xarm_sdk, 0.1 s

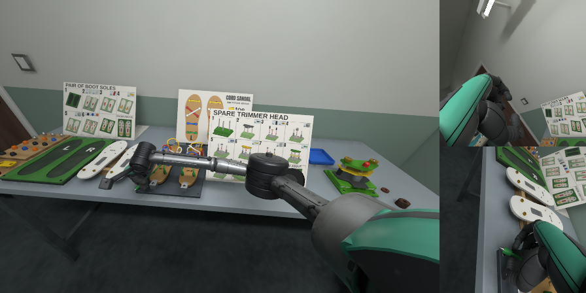R 603 39 17, 5 -10 -99, 87 49 -1, 7, tips 18 31 106, 18 63 107, 6 44 74, -10 40 66, -21 39 59. L 479 234 598, 76 0 -65, -65 0 -76, 15, tips 17 -26 106, 17 -68 108, 7 -43 74, -10 -40 66, -21 -39 59. Base. Head -27 28. Camera 135 -40 471, 73 -40 -55, -44 -89 5
right.set_servo_cartesian([602.7, 38.6, 17.4, -179.6, 6.3, 119.7])
right.set_gripper_position(66)
right.move_thumb(17.6, 30.7, 106.1)
right.move_index(18.1, 62.7, 107.3)
right.move_middle(5.8, 43.6, 74.2)
right.move_ring(-9.8, 40.3, 66.0)
right.move_little(-20.9, 38.8, 59.5)
left.set_servo_cartesian([479.1, 233.5, 598.3, -130.7, -0.1, -90.1])
left.set_gripper_position(131)
left.move_thumb(17.2, -25.9, 106.4)
left.move_index(17.0, -68.2, 108.2)
left.move_middle(6.6, -43.1, 74.1)
left.move_ring(-9.9, -40.2, 66.1)
left.move_little(-21.5, -38.8, 59.5)
base.move(0.0, 0.0, 0.0)
head.move(-26.5, 27.6)

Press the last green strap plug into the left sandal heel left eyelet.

right.set_servo_cartesian([603.4, 37.3, 13.0, -179.6, 6.3, 119.6])
right.set_gripper_position(70)
right.move_thumb(17.7, 30.9, 105.9)
right.move_index(18.0, 63.4, 107.3)
right.move_middle(5.7, 43.6, 74.4)
right.move_ring(-9.9, 40.3, 66.5)
right.move_little(-21.4, 39.3, 59.5)
left.set_servo_cartesian([479.1, 233.1, 598.3, -130.7, -0.1, -90.1])
left.set_gripper_position(130)
left.move_thumb(17.4, -25.8, 106.5)
left.move_index(16.7, -68.2, 108.1)
left.move_middle(6.6, -43.4, 73.7)
left.move_ring(-9.9, -40.3, 65.6)
left.move_little(-20.9, -38.6, 59.3)
base.move(0.0, 0.1, 0.0)
